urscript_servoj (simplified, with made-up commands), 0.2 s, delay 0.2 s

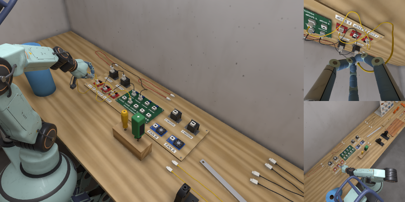R joints -34 -28 140 -47 24 -18, 334 150 1032, 65 17 -74, -2 98 20, 3, tips 0 -3 144, 12 3 145, -13 3 145. Torso joints 153. Base. Camera -105 -660 1679, 55 48 -69, 68 -73 4
servoj([-0.5931, -0.4839, 2.4350, -0.8183, 0.4243, -0.3173])
rq_move(249)
set_thumb([0.000, -0.003, 0.144])
set_index([0.012, 0.003, 0.145])
set_middle([-0.013, 0.003, 0.145])
set_torso([0.153])
set_base([0.000, 0.000, 0.0000])

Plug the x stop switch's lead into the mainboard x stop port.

servoj([-0.4665, -0.5318, 2.4506, -0.6509, 0.4463, -0.2592])
rq_move(255)
set_thumb([0.000, 0.002, 0.141])
set_index([-0.011, -0.003, 0.131])
set_middle([0.011, -0.002, 0.131])
